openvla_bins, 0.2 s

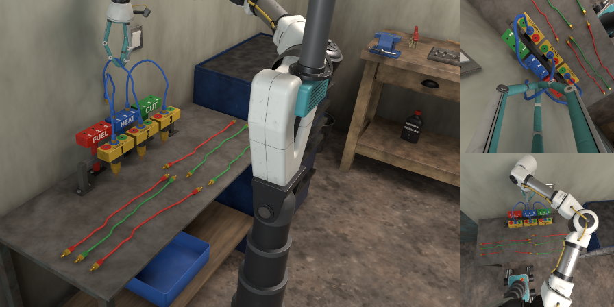R -361 -297 1481, -14 82 56, -20 53 -83, 0, tips 0 -4 200, 5 3 201, -4 4 201. Base. Camera 929, 8 -84 -53

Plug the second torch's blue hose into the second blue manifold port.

136 128 121 128 129 129 23 128 128 128 128 128 128 128 128 128 128 128 128
